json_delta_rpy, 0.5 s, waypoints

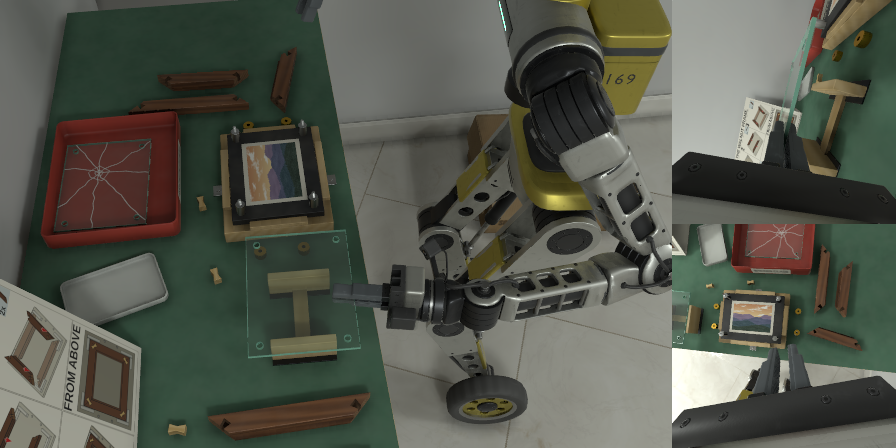R 425 -68 1129, 35 17 -92, 43 -90 0, 13. L 366 369 942, 100 -9 0, 0 -1 -100, 4. Base. Camera 373 918 1834, 0 -61 -80, -100 0 0

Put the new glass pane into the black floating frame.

{"right": {"position": {"x": -0.2, "y": -0.2, "z": 0.1}}, "left": {"position": {"x": 40.2, "y": -181.5, "z": 21.6}, "rotation": {"roll": -0.1, "pitch": -0.3, "yaw": 0.7}, "grip": 0.00}, "base": {"forward": -0.2, "left": 0.0, "turn_left": 0.0}}
